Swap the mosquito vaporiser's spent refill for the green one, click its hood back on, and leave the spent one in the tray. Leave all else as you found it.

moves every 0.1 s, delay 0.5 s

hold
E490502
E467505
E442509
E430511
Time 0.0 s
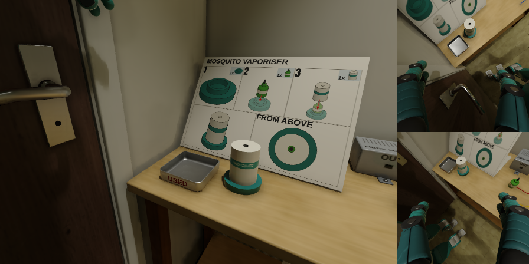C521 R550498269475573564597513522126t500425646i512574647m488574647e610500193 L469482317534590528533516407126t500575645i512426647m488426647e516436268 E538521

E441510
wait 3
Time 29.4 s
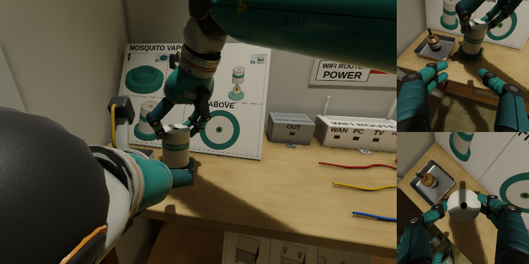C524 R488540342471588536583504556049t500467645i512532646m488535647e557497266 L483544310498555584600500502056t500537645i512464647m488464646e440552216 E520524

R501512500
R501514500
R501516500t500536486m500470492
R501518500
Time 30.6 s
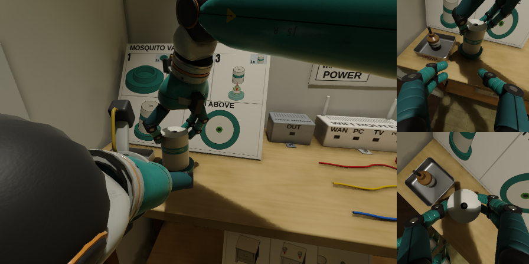C524 R488541341474588539583500556049t500468645i512532646m488536646e556497266 L482544310498555583600500502056t500537645i512464647m488464646e440552216 E520524

hold
R500498500
hold
hold
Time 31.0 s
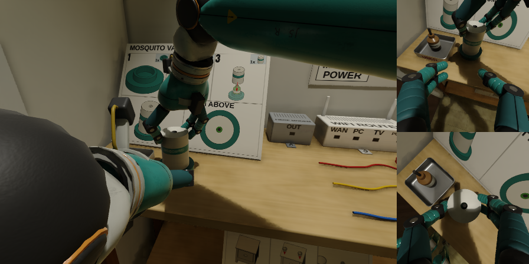C524 R488541341474588539583500556049t500468645i512532646m488536646e556497266 L483544310498555584600500502056t500537645i512464647m488464646e440552216 E520524

hold
R500502500
R500503500t500528491i500478495m500477495
Rt500510498i500492499m500492499
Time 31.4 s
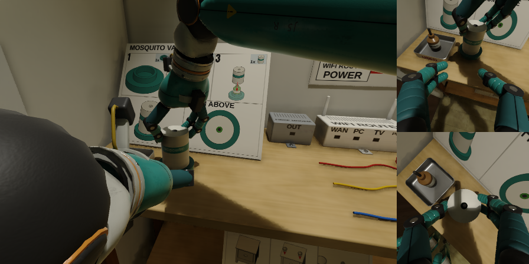C524 R488541341474589538583501556049t500468645i512532646m488536646e556496267 L483544310498555584600500502056t500537645i512464647m488464646e440552216 E520524

R501501499t500499500i500501500m500501500
Rt500498500i500502500m500502500
R500501500t500497500i500503500m500503500
Rt500498500i500503500m500503500 L500500500
Rt500498500
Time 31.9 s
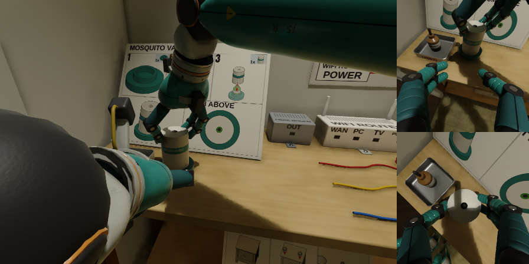C524 R488541341474589538583501556049t500468645i512533646m488536646e556496266 L483544310498555584600500502056t500537645i512464647m488464646e440552216 E520524

Rm500499500
R501499499t500495500i500504500m500501500
R502491497501500500500t500491500i500508500m500505500
R504483495
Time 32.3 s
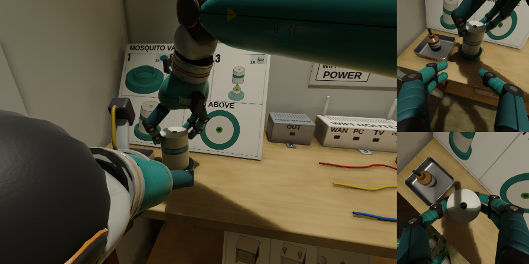C524 R488541341474589538583501556058t500463645i512537646m488540647e556496266 L483544310498555584600500502056t500537645i512464647m488464646e440552216 E520524

R508474490501500501500
R511470486
R513470484501500501500
R513472484t500500501e519496497
R512476486500500500500
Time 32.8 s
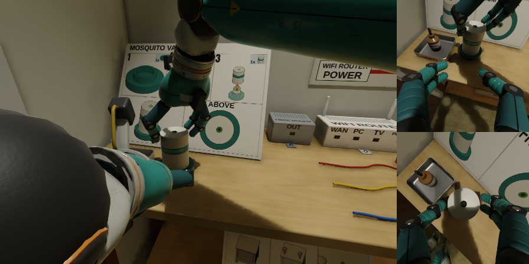C524 R489537340474588539583500556070t500456645i512543646m488543647e558495267 L483544310498555584600500502056t500537645i512464647m488464646e440552216 E520524

R509480489500500500500
R505489494
R502497498500500500500
hold
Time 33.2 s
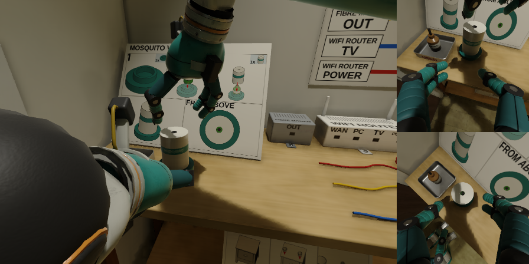C524 R494524333472587540583500556073t500454645i512544646m488544647e568493266 L483544310498555584600500502056t500537645i512464647m488464646e440552216 E520524

hold
hold
hold
hold
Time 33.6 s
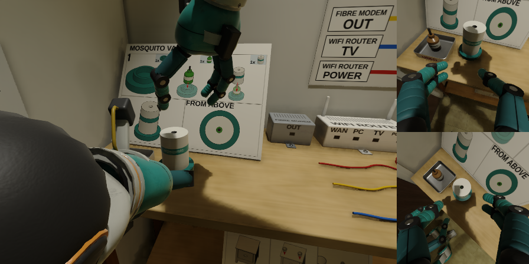C524 R497519330472587541583500556073t500454646i512544646m488544647e571491266 L483544310498555584600500502056t500537645i512464647m488464646e440552216 E520524

hold
hold
hold
hold
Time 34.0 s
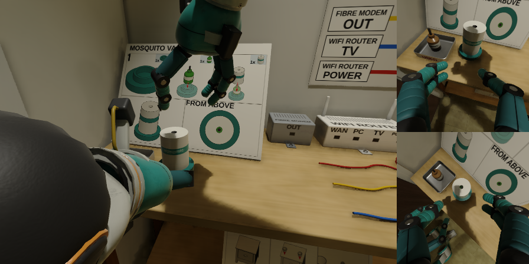C524 R497519330472587541583500556073t500454646i512544646m488544647e571491265 L483544310498555584600500502056t500537645i512464647m488464646e440552216 E520524

hold
hold
hold
hold
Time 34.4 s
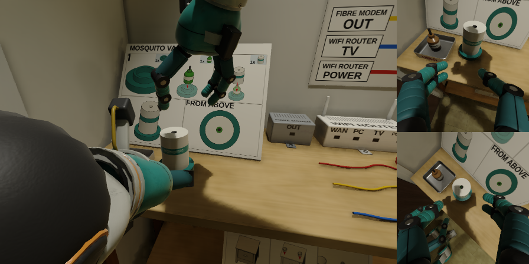C524 R497519330472587541583500556073t500454646i512544646m488544647e571491265 L483544310498555584600500502056t500537645i512464647m488464646e440552216 E520524

done
